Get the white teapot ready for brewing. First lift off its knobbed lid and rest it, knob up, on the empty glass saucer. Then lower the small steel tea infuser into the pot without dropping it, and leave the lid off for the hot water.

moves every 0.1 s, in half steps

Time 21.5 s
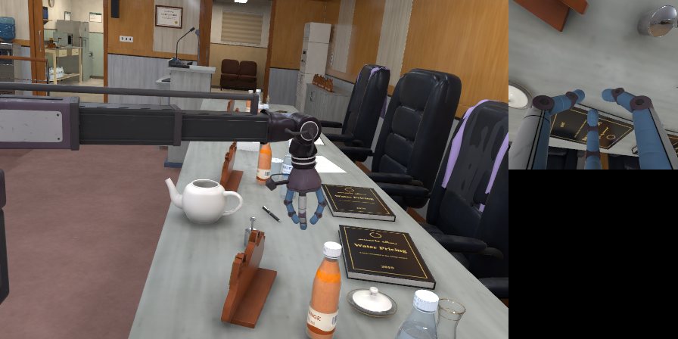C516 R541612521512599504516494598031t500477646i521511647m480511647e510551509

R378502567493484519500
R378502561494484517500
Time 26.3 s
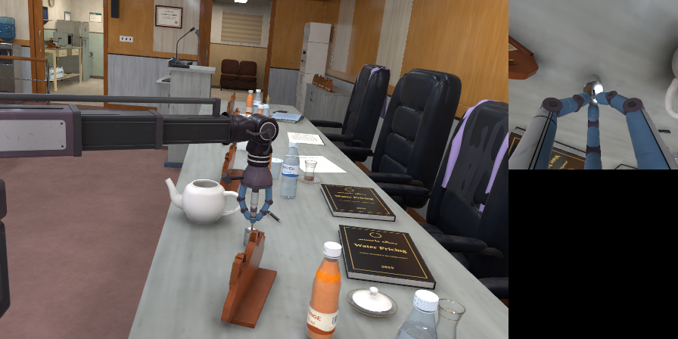C516 R510618535500600500504500600011t500487646i512507646m489507646e488557523

R500472500e500472502
R500456500e500458502
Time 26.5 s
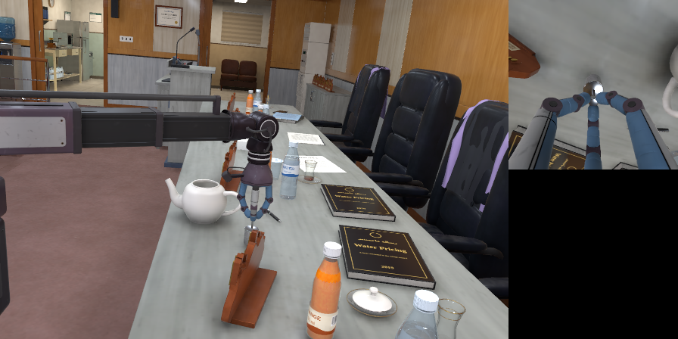C516 R510616535500600500504500600011t500487646i512507646m489507646e488555523

R500440500e500448502
R500428500e500440500
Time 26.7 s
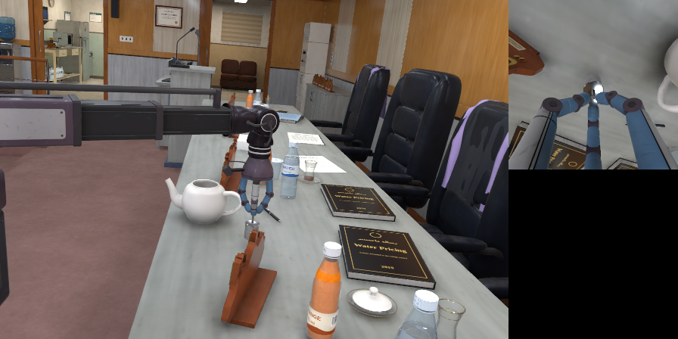C516 R510612535500600500504500600011t500487646i512507646m489507646e488551523

R500426500e500440500
R500424500e500438500
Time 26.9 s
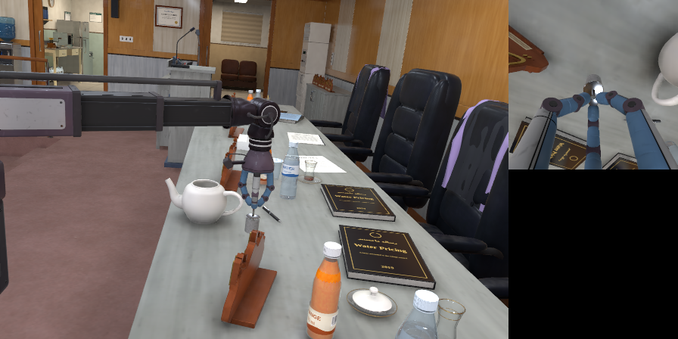C516 R510607535500600500504500600011t500487646i512507646m489507646e488546523

R500424500e500438500
R500426500e500438502
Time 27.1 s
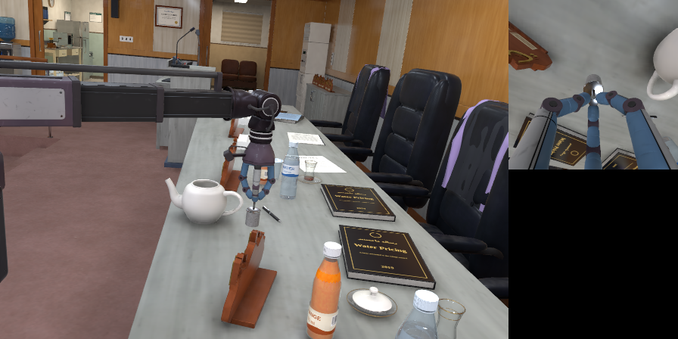C516 R510602535500600500504500600011t500487646i512507646m489507646e488541523

R500426500e500438502
R500424500e500438502
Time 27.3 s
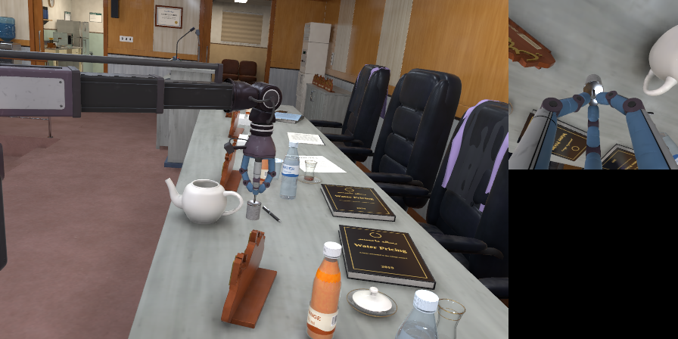C516 R510597535500600500504500600011t500487646i512507646m489507646e488536523

R500426500e500438502
R500426500e500438502
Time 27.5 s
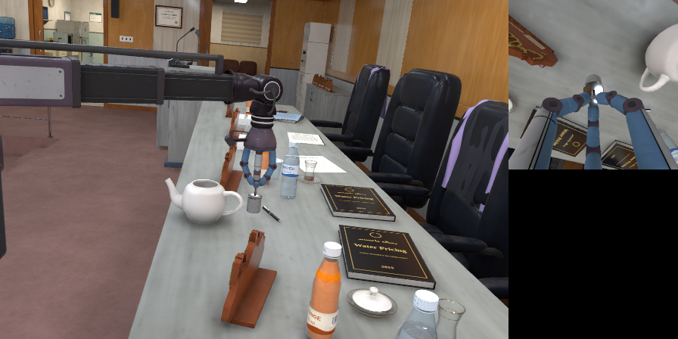C516 R510592535500600500504500600011t500487646i512507646m489507646e488531523

R500432500e500438500
R500442500e500442500
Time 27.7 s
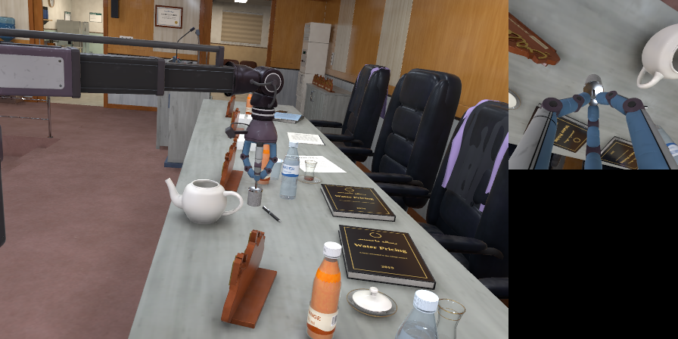C516 R510587535500600500504500600011t500487646i512507646m489507646e488526523

R500460500e500460500
hold
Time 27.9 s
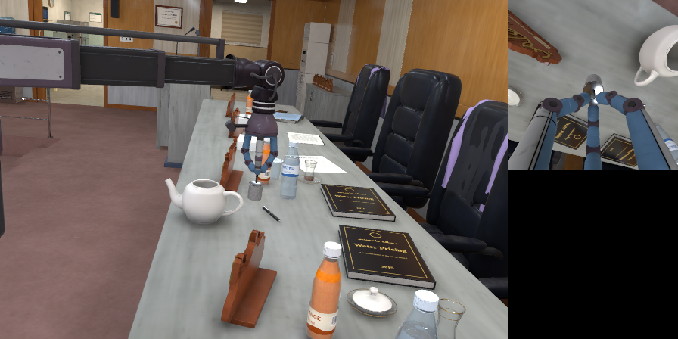C516 R510583535500600500504500600011t500487646i512507646m489507646e488522523

hold
hold
R498500500
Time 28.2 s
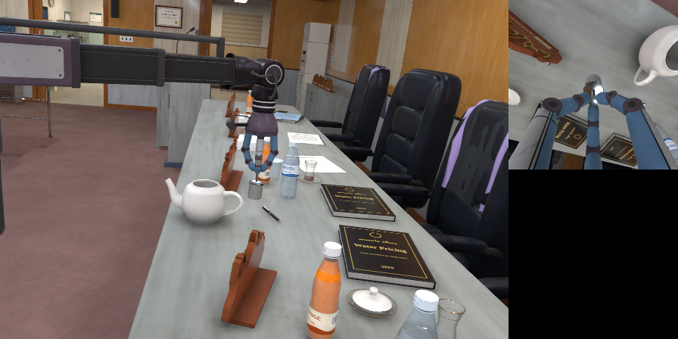C516 R510583535500600500504500600011t500487646i512507646m489507646e488521523

R489500510500498500500
R479500519498496500500
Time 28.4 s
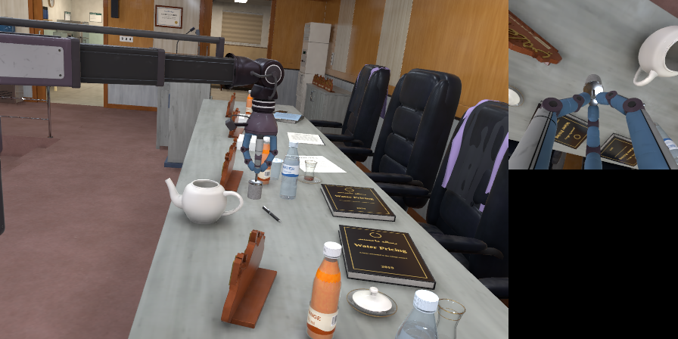C516 R509583536500600500503500600011t500487646i512507646m489507646e487521523

R461500538498492500500
R445500555500488500500
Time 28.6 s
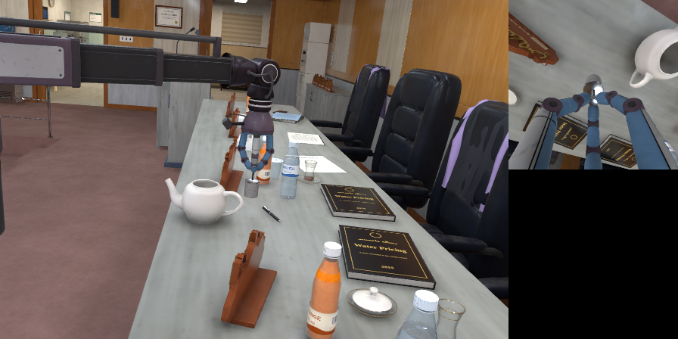C516 R506583539500600500501500600011t500487646i512507646m489507646e485521526

R430500571500484500500i490495495m512493493
R416500585500482500500
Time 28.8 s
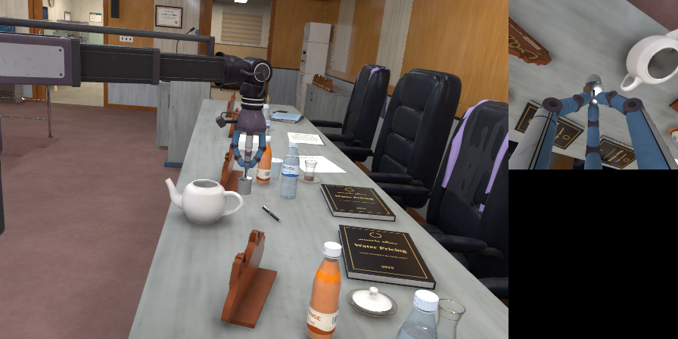C516 R501583544500600500497500600011t500487646i512507646m489507646e481521530

R407500595500480500500
R404500599500478500500
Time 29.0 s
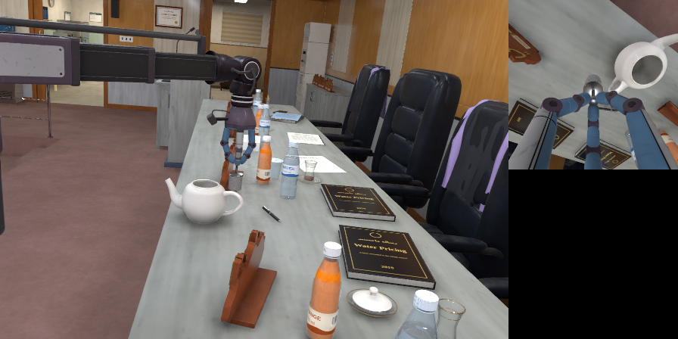C516 R493583552500600500491500600011t500487646i512507646m489507646e474521536

R402500600500478500500
R403500597500478500500
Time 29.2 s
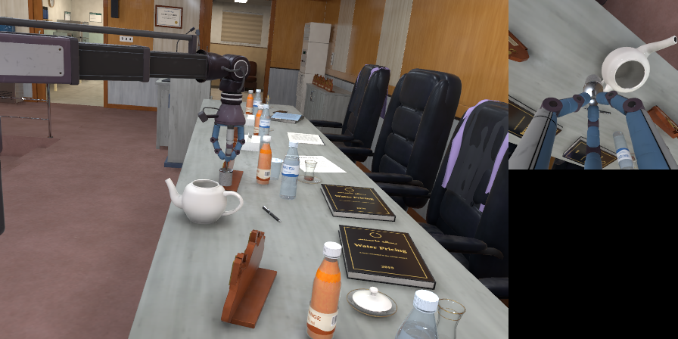C516 R486583560501600499485501599011t500487646i512507646m489507646e468521543

R410500590500480502500
R423500578500482502500
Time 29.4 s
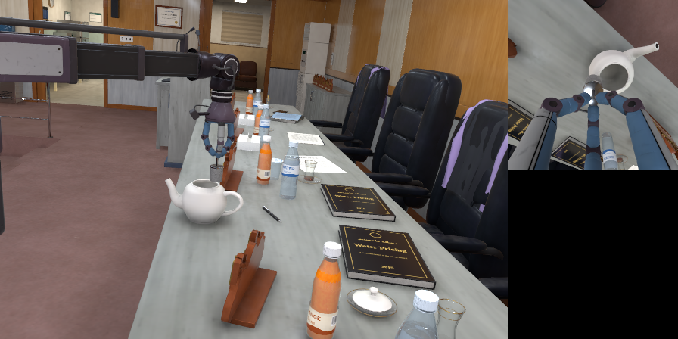C516 R478583567500600499479501598011t500487646i512507646m489507646e461521549

R440500561500486502500
R456500545502490500500
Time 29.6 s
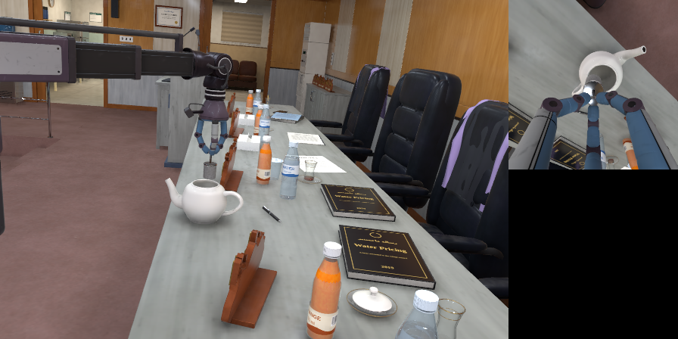C516 R474583572500600499476501597011t500487646i512507646m489507646e457521554

R474500526502494500500
hold
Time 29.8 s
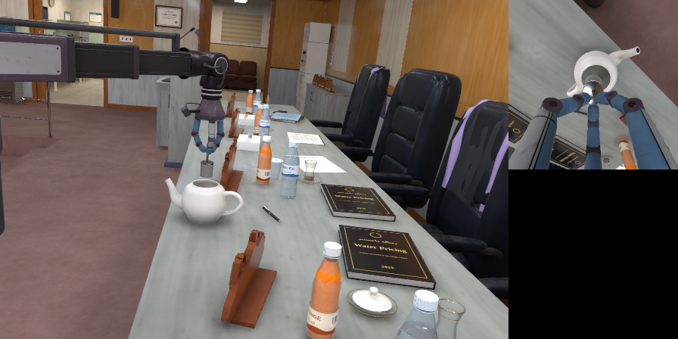C516 R472583574500600500474500597011t500487646i512507646m489507646e454521557

hold
hold
hold
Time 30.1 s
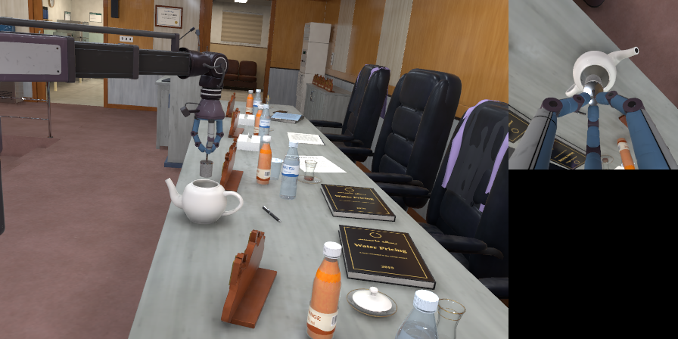C516 R471583575500600500474500596011t500487646i512507646m489507646e454521557

R500504500
R500514500e500514502
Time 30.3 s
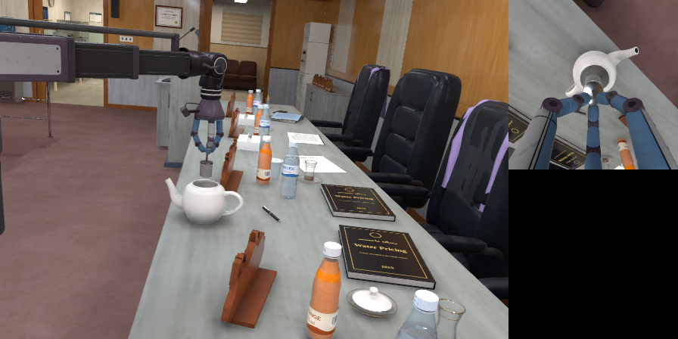C516 R471583575500600500474500596011t500487646i512507646m489507646e454521557

R500530500e500530502
R500548500e500544502
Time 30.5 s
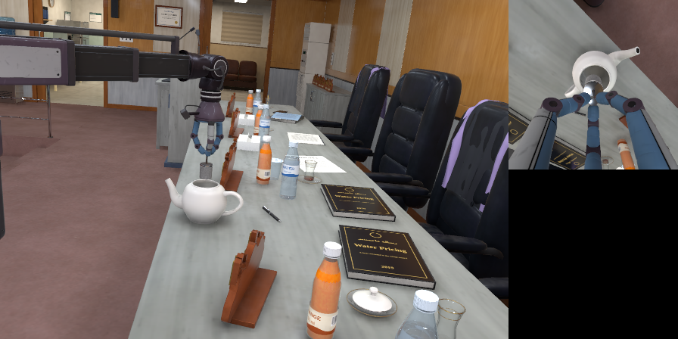C516 R471585575500600500474500596011t500487646i512507646m489507646e454523557

R500564500e500556502
R500574500e500560502
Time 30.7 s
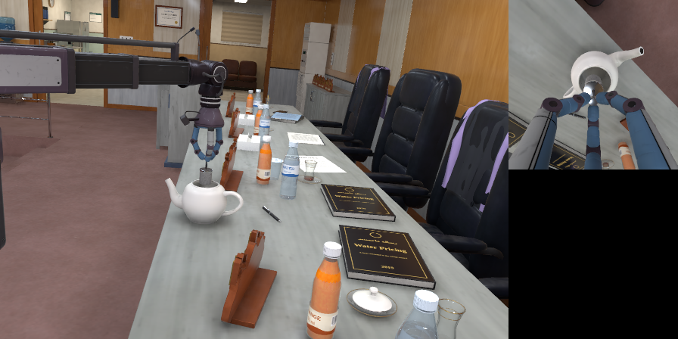C516 R471590575500600500474500596011t500487646i512507646m489507646e454527557

R500576500e500562502
R500576500e500562502
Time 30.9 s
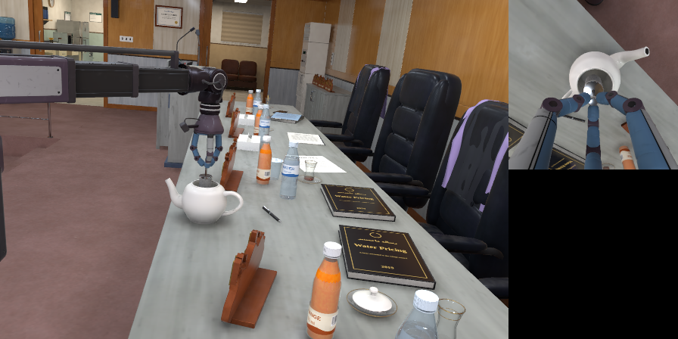C516 R471595575500600500474500596011t500487646i512507646m489507646e454532557

R500574500e500562502
R500574500e500562502
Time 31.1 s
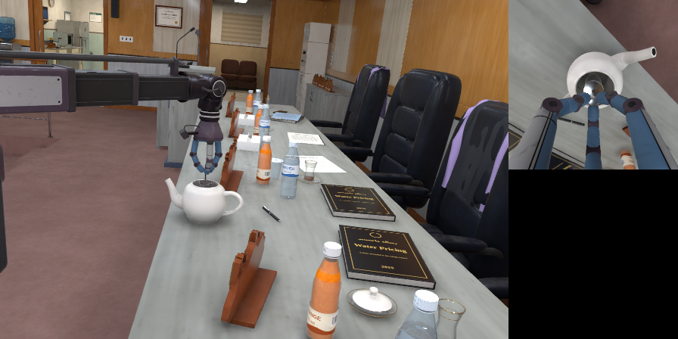C516 R471600575500600500474500596011t500487646i512507646m489507646e454537557

R500572500e500562502
R500568500e500562502
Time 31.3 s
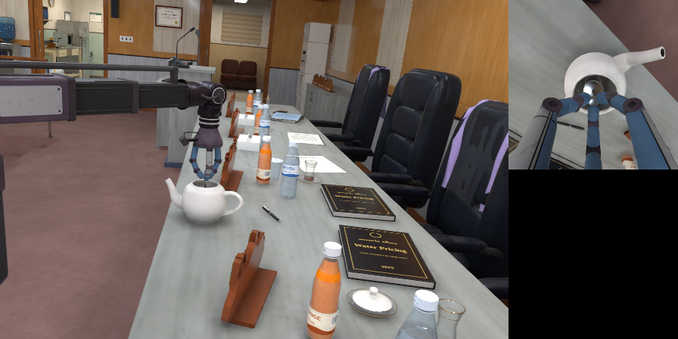C516 R471605575500600500474500596011t500487646i512507646m489507646e454542557

R500558500e500560502
R500542500e500542502
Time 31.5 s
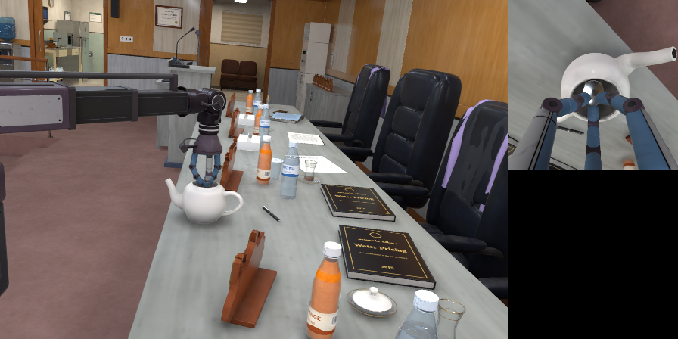C516 R471610575500600500474500596011t500487646i512507646m489507646e454547557

hold
hold
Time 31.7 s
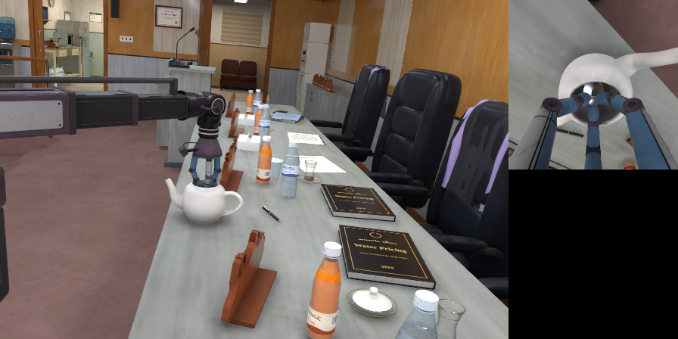C516 R471612575500600500474500596011t500487646i512507646m489507646e454550557

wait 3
R500502500
R500504500
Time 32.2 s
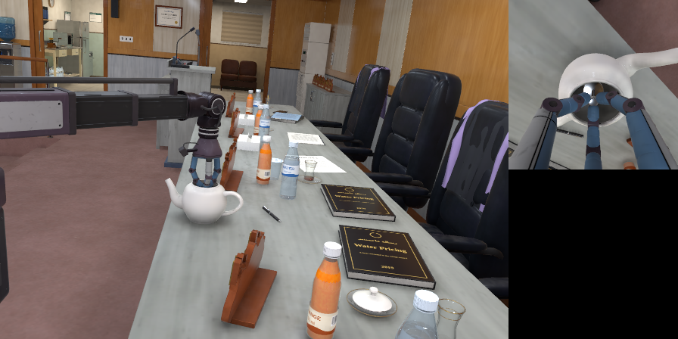C516 R471612575500600500474500596011t500487646i512507646m489507646e454550557

R500508500
R500510500
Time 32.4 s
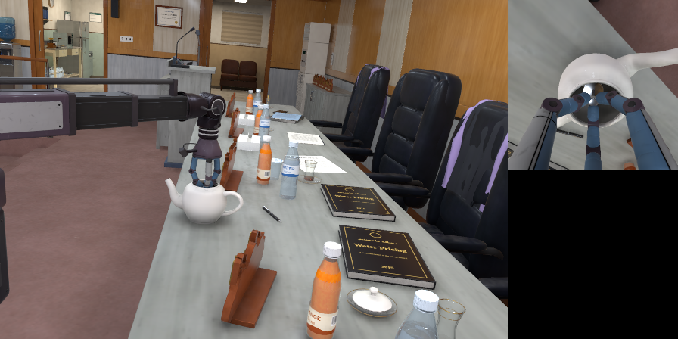C516 R471612575500600500474500596011t500487646i512507646m489507646e454551557

R500510500
R500510500
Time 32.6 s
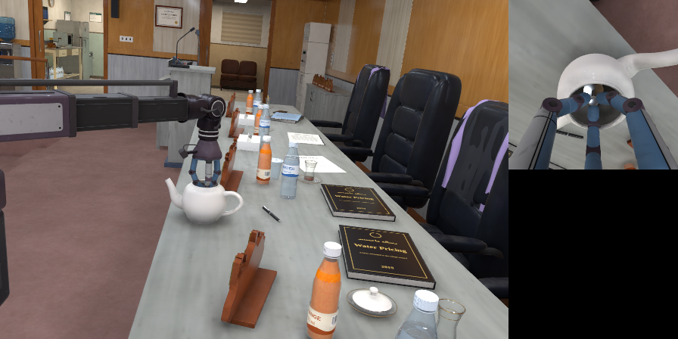C516 R471613575500600500474500596011t500487646i512507646m489507646e454552557

R500508500
R500506500
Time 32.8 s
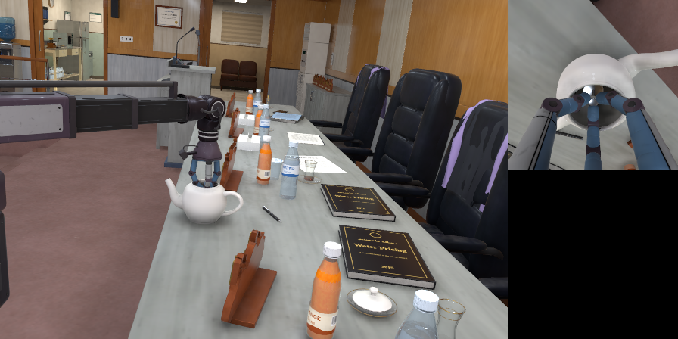C516 R471614575500600500474500596011t500487646i512507646m489507646e454552557

R500504500
hold
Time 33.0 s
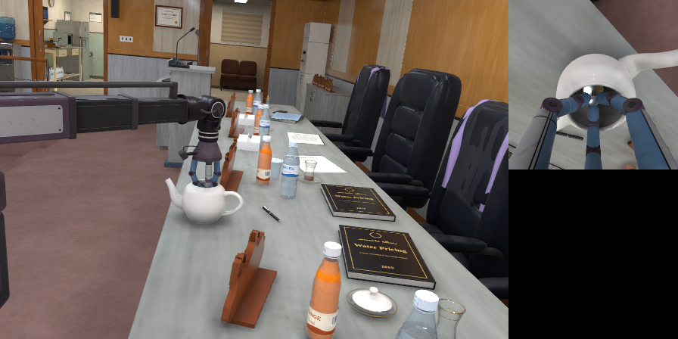C516 R471614575500600500474500596011t500487646i512507646m489507646e454553557

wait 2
Rt500506497i490495495m511495494
Rt500503499i496498498m505498498
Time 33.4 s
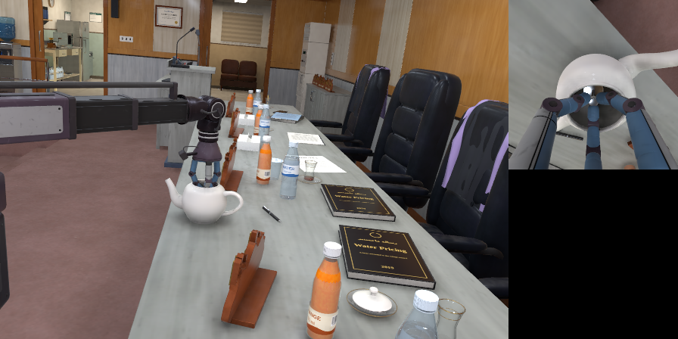C516 R471614575500600500474500596011t500486646i512507646m489507646e454553557

Rt500499500i501500500m499500500
Ri501501500m499500500
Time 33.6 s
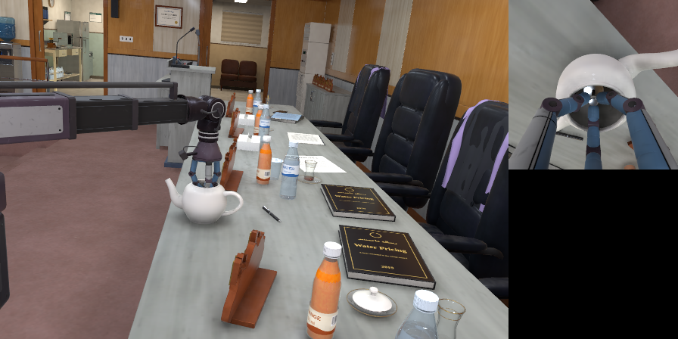C516 R471614575500600500474500596013t500486647i513507646m488507647e454553557

Rt500498500i501501500m498501500
Ri501501500
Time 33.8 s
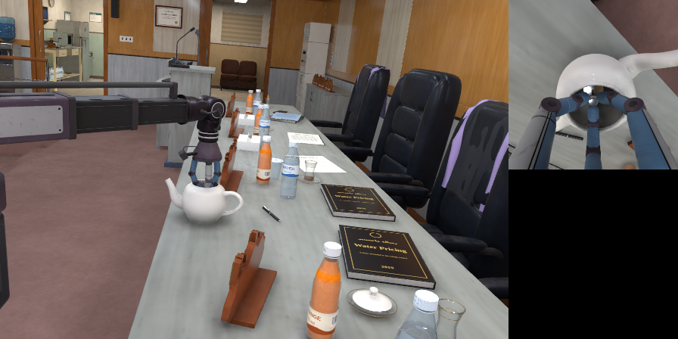C516 R471614575500600500474500596015t500484647i514508646m487508647e454553557

hold
hold
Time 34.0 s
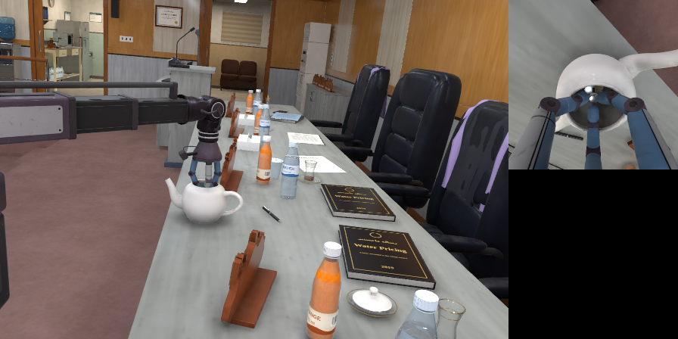C516 R471614575500600500474500596016t500484646i514508646m486508647e454553557

Ri502501500
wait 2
Rt500499499
R498490500e500490502
R498476500i503501501e500476502
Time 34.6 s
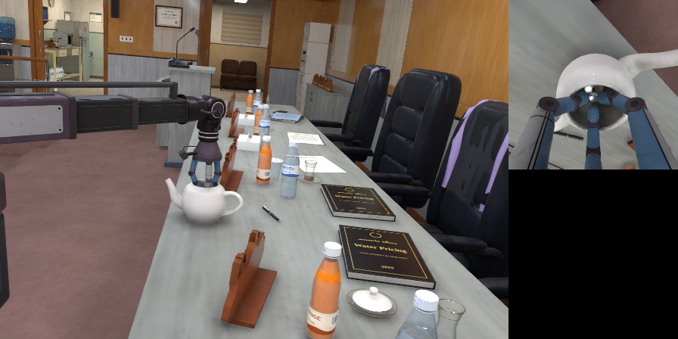C516 R471614575500600500474500596016t500483645i514508646m486508647e454553557

R498456500e500460502
R500440500t500500501i501500501m499501500e500448502
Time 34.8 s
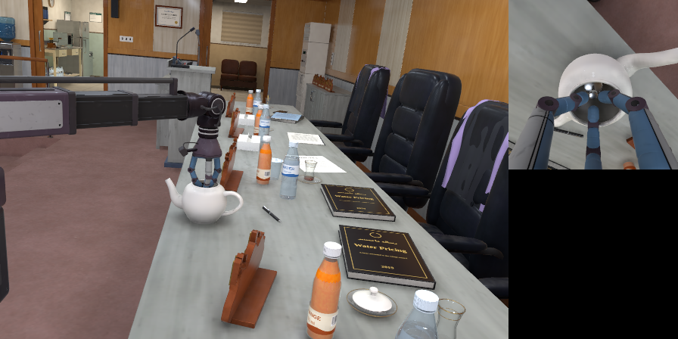C516 R471610575500600500474500596018t500483645i516509646m486508647e454550557

R500426500i499500500e502440502
R500424500t500500501i499500500e502438502
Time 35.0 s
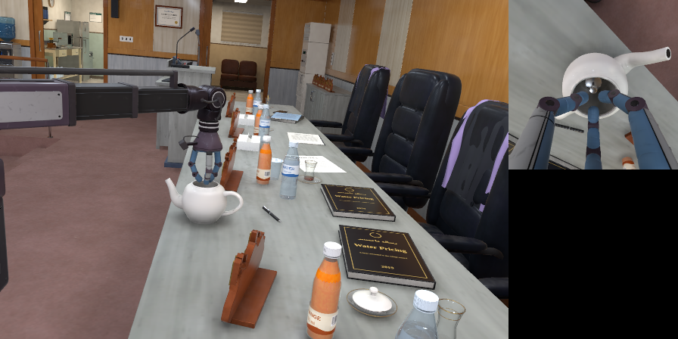C516 R471605575500600500474500596018t500483646i516509647m486509647e454545557

R500424500m499500500e502438502
R500424500e502438502
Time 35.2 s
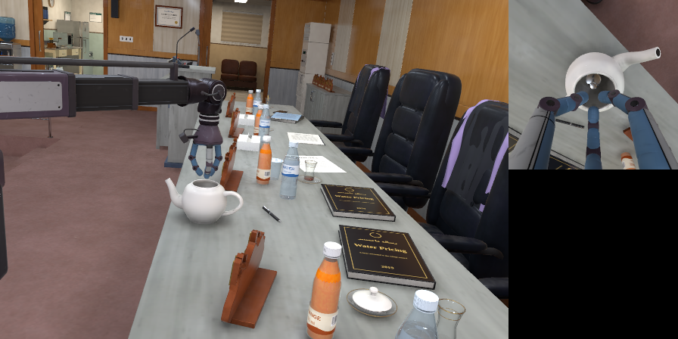C516 R471600575500600500474500596018t500483647i515509647m485509647e454540557

R500426500e502438502
R500426500e502438502
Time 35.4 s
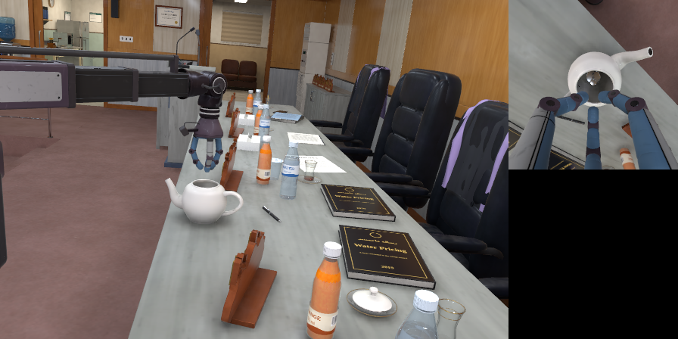C516 R471595575500600500474500596019t500483647i515509647m485509647e454535557

R500426500e502438502
R500432500e502438502
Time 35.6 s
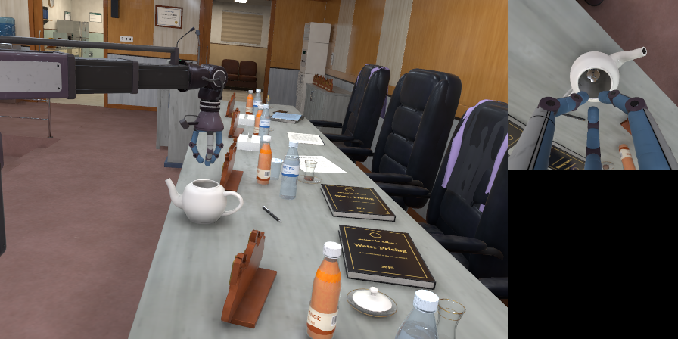C516 R471590575500600500474500596019t500483647i515509647m485509647e454530557

R500444500e502444502
R500462500e502462502
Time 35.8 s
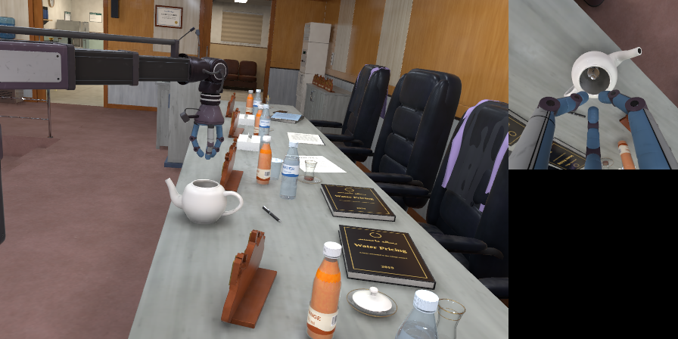C516 R471586575500600500474500596019t500483647i515509647m485509647e454525557

hold
hold
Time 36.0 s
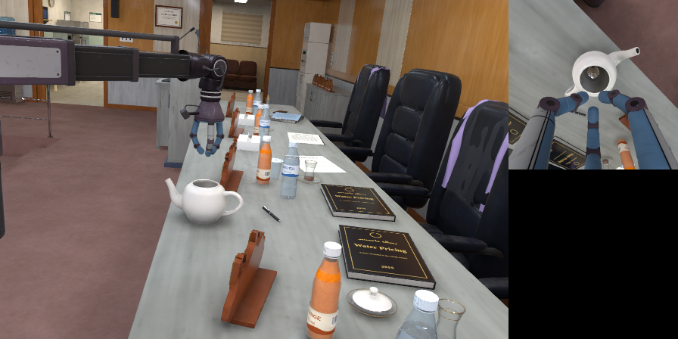C516 R471584575500600500474500596019t500483647i515509647m485509647e454523557

hold
R493500491504500497500t500498500i501501500m499501500
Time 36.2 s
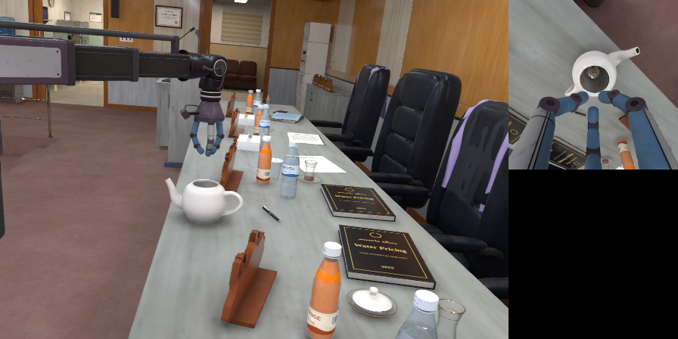C516 R471585575500600500474500596019t500483647i515509647m485509647e454523557

R483498480507500493500t500493500i506503500m494504500
R464498463514500486500t500487500i511506500m489506500
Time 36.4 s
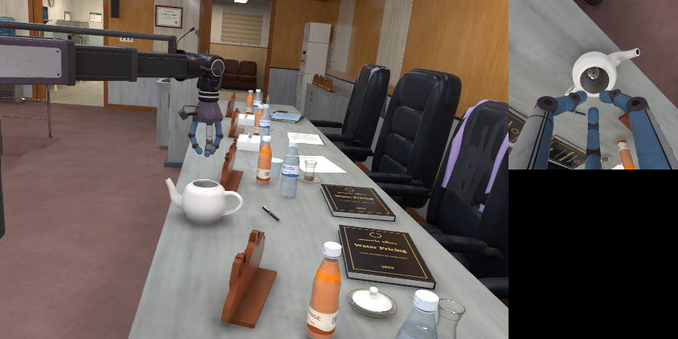C516 R470584573502600502474499596026t500479647i518510647m482511647e452523555

R450494449521500479500t500484500i514508500m486508500
R441490440526500474500t500483500i516509500m484509500
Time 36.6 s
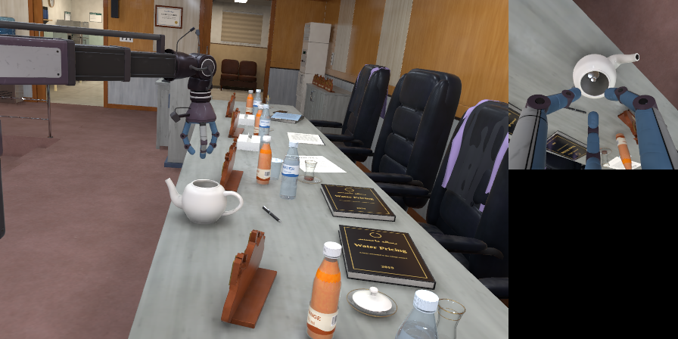C516 R466584569508599508473495596046t500468647i527515647m474515647e446523549

R440486436528500474500t500484500i515509500m485508500
R447484445523500476500i510506500m490506500
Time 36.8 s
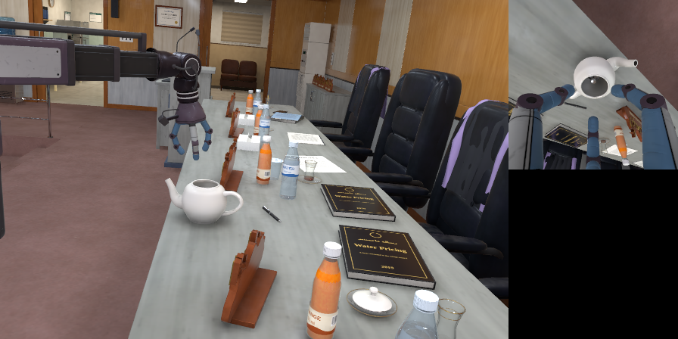C516 R461583564516598516473489596067t500458647i536520647m465520647e436523540

R461486457518500483500
R476492475510500488500
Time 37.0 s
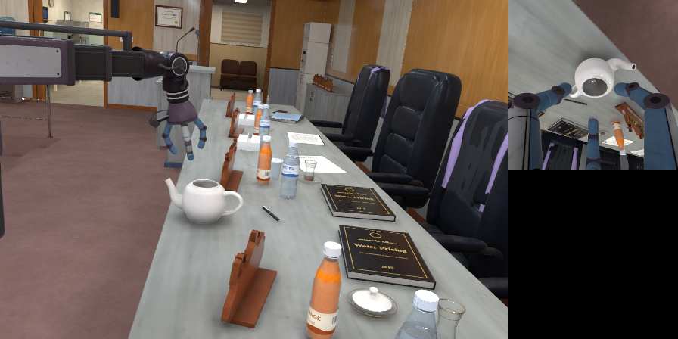C516 R458582561520596520472486595073t500455647i538522647m462522647e429523532

hold
hold
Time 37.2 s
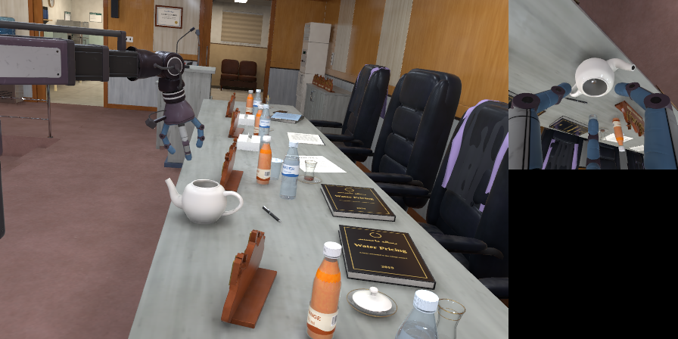C516 R458582560522595521472485595073t500455647i539522647m461522647e427523530

hold
hold
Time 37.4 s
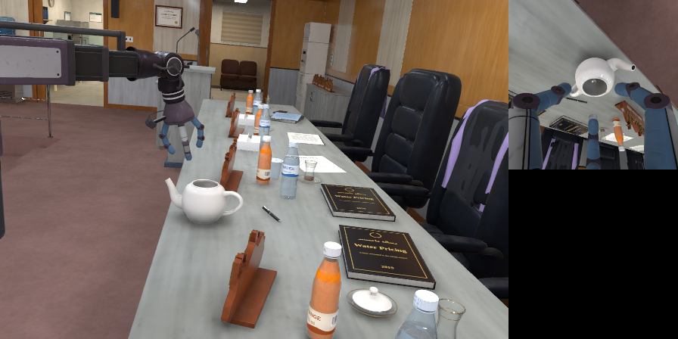C516 R458582560522595521472485595074t500455647i539522647m461522647e426523530

hold
hold
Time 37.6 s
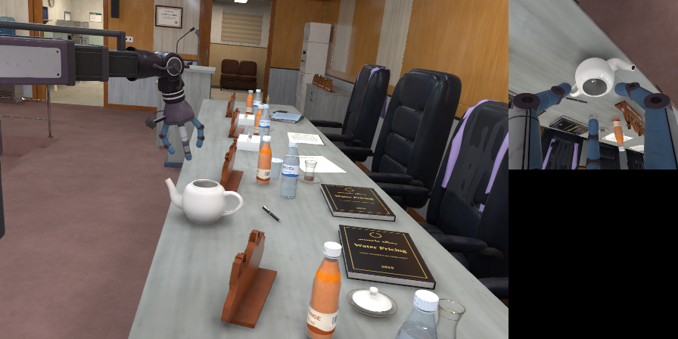C516 R458582560522595521472485595074t500455647i539522647m461522647e426523530

hold
hold
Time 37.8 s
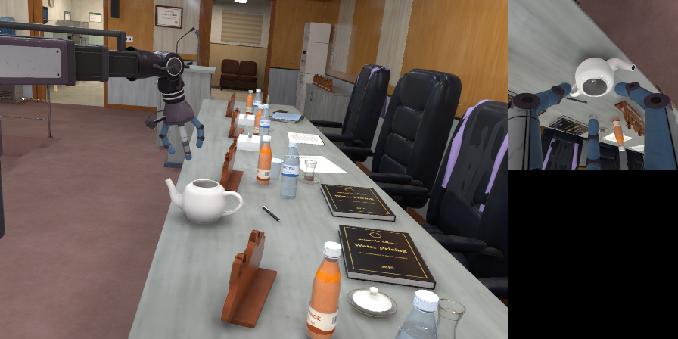C516 R458582560522595521472485595074t500455647i539522647m461522647e426523530

hold
hold
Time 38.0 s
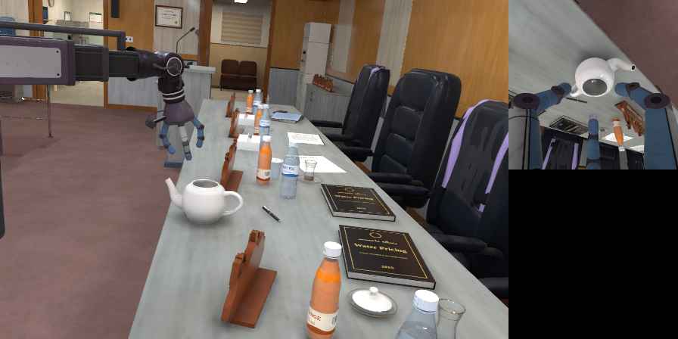C516 R458582560522595521472485595074t500455647i539522647m461522647e426523530

done
